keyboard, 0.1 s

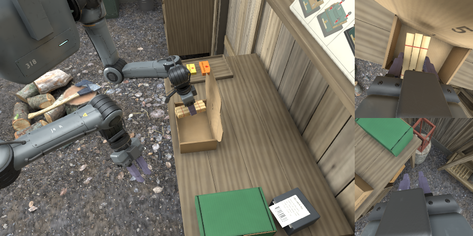R -150 776 415, 43 81 -40, -56 -11 -82, 26. L 23 875 802, 24 97 5, 29 -2 -96, 53. Base. Camera 989, -3 76 65, 100 5 0

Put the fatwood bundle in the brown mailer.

L> d4 f2 s16 e2 j1 x3
